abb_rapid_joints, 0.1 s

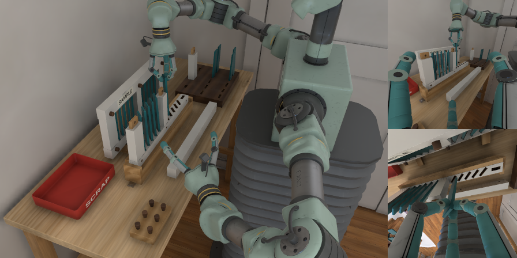R joints 101 27 -84 88 -114 120 -16, 508 -97 222, -9 12 -99, -78 -62 0, 3, tips 0 -13 145, 6 5 143, -6 5 143. L joints 57 99 -101 138 -126 -42 -37, 321 236 196, 56 -83 6, -74 -46 50, 142, tips 0 82 147, 71 -41 147, -71 -41 147. Torso joints 344. Base. Camera 124 945 847, 20 -76 -61, -96 -27 2
T_ROB_R: MoveAbsJ [100.9,26.8,-84.2,87.9,-113.7,120.0,-15.6], vmax, fine, tool0;
T_ROB_R: g_MoveTo 2.7;
T_ROB_R: Set_thumb [0.0,-13.3,145.1];
T_ROB_R: Set_index [5.9,4.6,143.0];
T_ROB_R: Set_middle [-5.6,4.5,143.2];
T_ROB_L: MoveAbsJ [57.5,99.1,-101.2,138.0,-126.0,-41.6,-36.8], vmax, fine, tool0;
T_ROB_L: g_MoveTo 142.1;
T_ROB_L: Set_thumb [0.0,82.0,146.6];
T_ROB_L: Set_index [71.1,-41.0,146.5];
T_ROB_L: Set_middle [-71.1,-41.0,146.5];
Set_torso [343.9];
Set_base [0.0,0.0,0.0];

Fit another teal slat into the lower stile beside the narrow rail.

T_ROB_R: MoveAbsJ [100.7,25.9,-84.1,87.1,-113.8,119.6,-15.8], vmax, fine, tool0;
T_ROB_R: g_MoveTo 0.0;
T_ROB_R: Set_thumb [0.0,-0.3,138.1];
T_ROB_R: Set_index [-5.8,-3.6,135.0];
T_ROB_R: Set_middle [6.2,-3.6,134.3];
T_ROB_L: MoveAbsJ [57.5,99.1,-101.2,138.1,-126.0,-41.4,-36.9], vmax, fine, tool0;
Set_base [0.0,0.1,0.0];
